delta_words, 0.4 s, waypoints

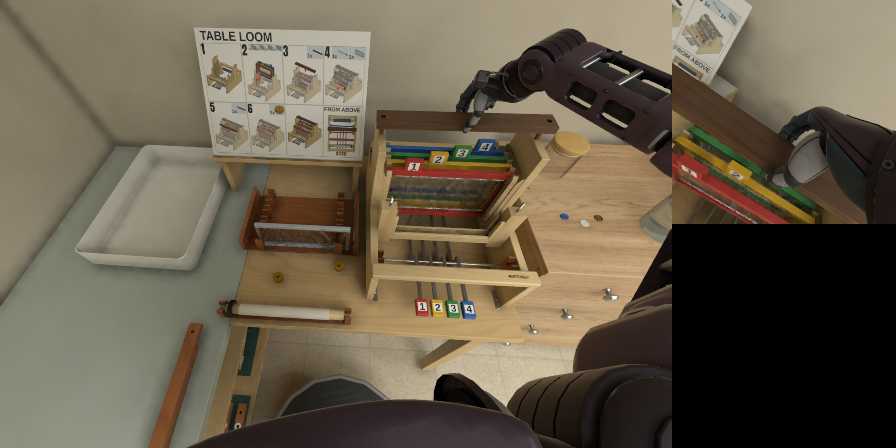R 271 378 523, -16 99 3, 6 -2 100, 39, tips 13 12 104, 20 64 105, 5 64 105, -9 36 47, -18 35 43. Base. Head -10 56. Camera 1486, 0 83 56, 100 0 0

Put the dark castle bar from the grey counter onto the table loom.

R right 2 down 7 away 3 close 15t501516497i499492499m500492498r500500500l500500500 B500500500
